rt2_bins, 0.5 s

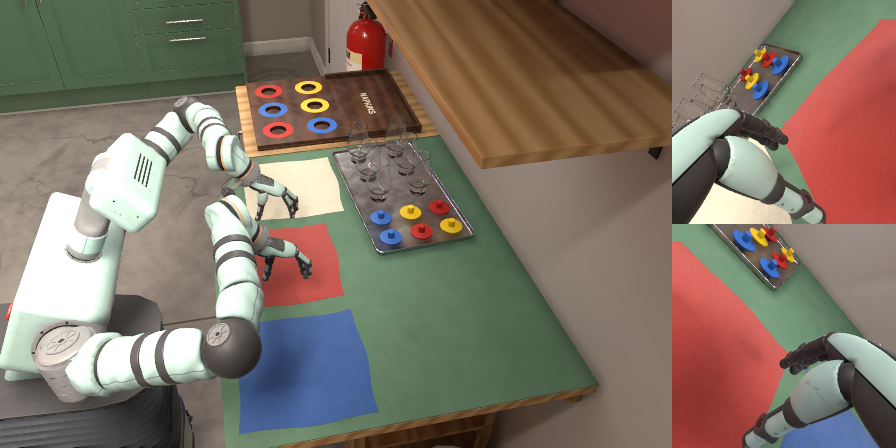R 548 -20 65, -1 0 -100, 100 0 -1, 70, tips 13 -1 106, 18 80 106, 3 84 106. L 544 180 65, 0 0 -100, -100 0 0, 70, tips 13 1 106, 18 -80 106, 4 -84 106. Base. Camera 521 -886 943, 12 75 -65, 99 -16 0

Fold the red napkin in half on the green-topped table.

0 128 128 107 128 128 128 65 128 131 128 128 123 128 128 122 128 128 128 107 128 128 128 65 128 125 128 128 133 128 128 134 128 128 128 128
